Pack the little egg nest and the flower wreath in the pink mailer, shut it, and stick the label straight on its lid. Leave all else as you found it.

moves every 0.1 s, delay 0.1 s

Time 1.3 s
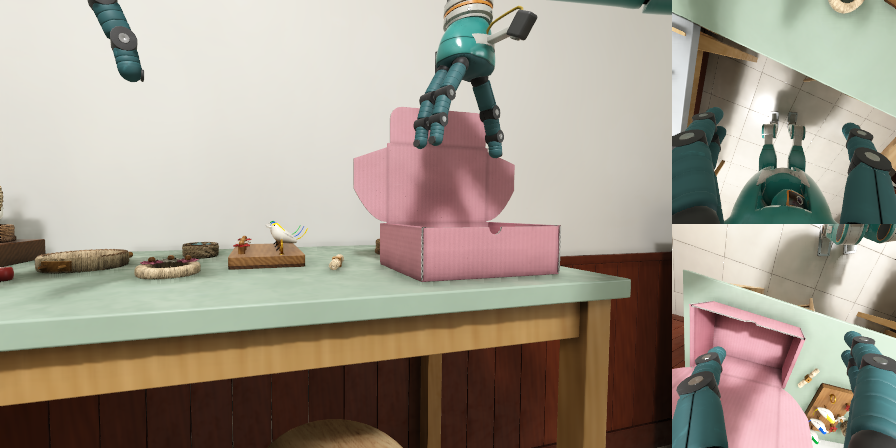C502 R542476356499600501417500445126t500425646i512574647m488574647e599450318 L442469306499600501583500556126t500575645i512426647m488426647e397437250 E466502

R500478500e500476497 L500478500e503481499
R500478500501500500500e500475496 L500478500e503480499
R500476500e500473496 L500476500e504480499
R500476500e500471495 L500477500e504479498
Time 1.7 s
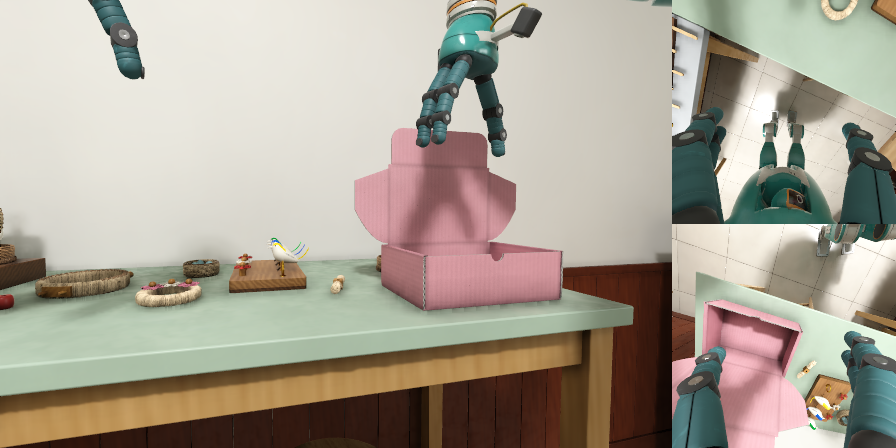C502 R543476355499600502417500445126t500425646i512574647m488574647e599447315 L442469305499600501583500556126t500575645i512426647m488426647e400437249 E466502

R501477500e501470494 L500477499e504478497
R501477500e501470494 L500477499e504478497
R500478500e500469493 L501478500501500501500e504478497
R500479500e500468492 L501478500e505478496
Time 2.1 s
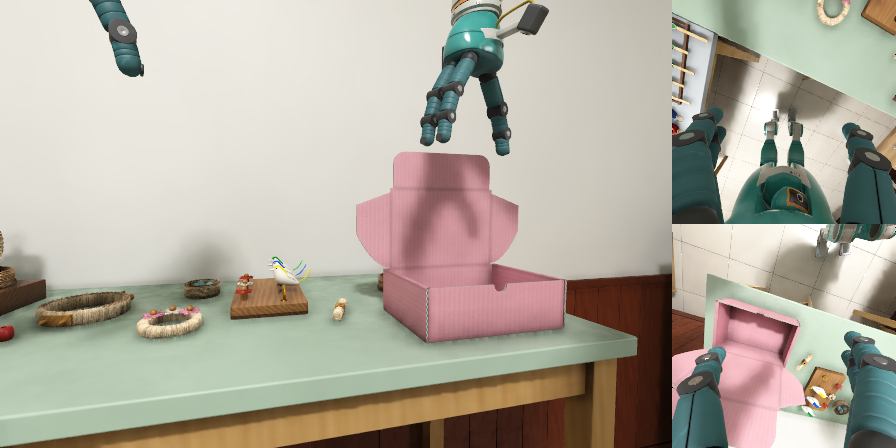C502 R544476354499600502417500444126t500425646i512574647m488574647e600447312 L443469304499600501583500556126t500575645i512426647m488426647e402439247 E466502

R501480500e500469492 L500480500500500500500e505480496
R500482500e500469492 L499482500e505481496
R500485500e499466490 L499485501e505481495
R500490501e498466490 L500490501500500499500e505484495
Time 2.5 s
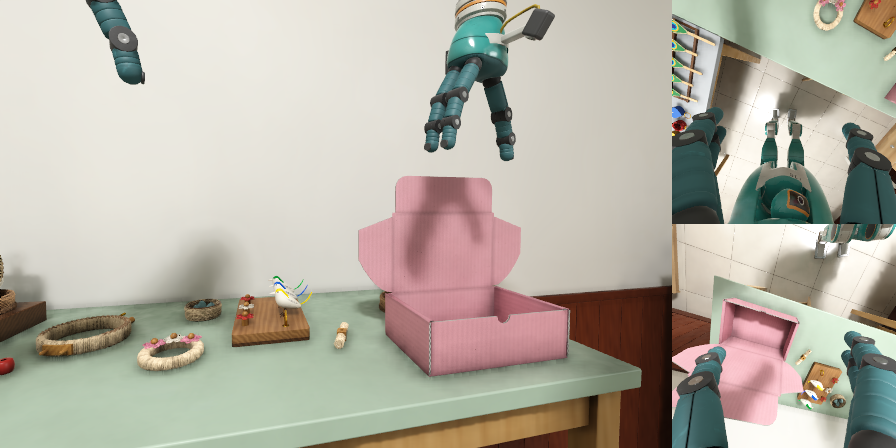C502 R545479353499600501417500444126t500425646i512574647m488574647e600444308 L444471303499600502583500556126t500575645i512426647m488426647e405441244 E466502

R500496501499501500500e497476493 L499498501499500499500
R500501501 L499501501
L499504501499500500500
R500499500
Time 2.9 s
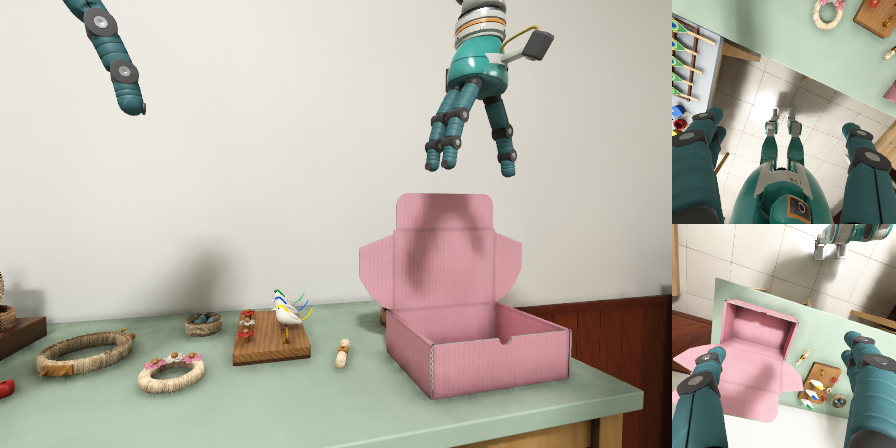C502 R545484352499600500417499445126t500425646i512574647m488574647e600439304 L444477303500600500583500556126t500575645i512426647m488426647e407443242 E466502

hold
hold
B501500502
B505500510
